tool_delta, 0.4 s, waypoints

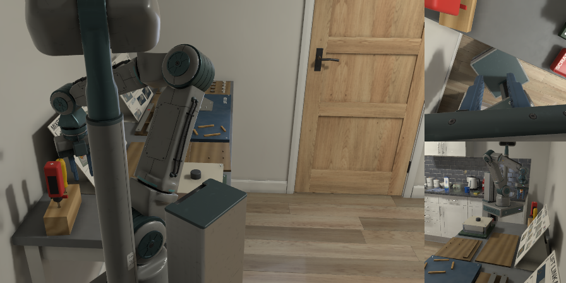R -358 602 1034, 5 100 2, 89 -5 45, 33. Base. Camera 842, 0 44 90, 100 -1 0

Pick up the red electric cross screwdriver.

R623425478505499542531 B500500501
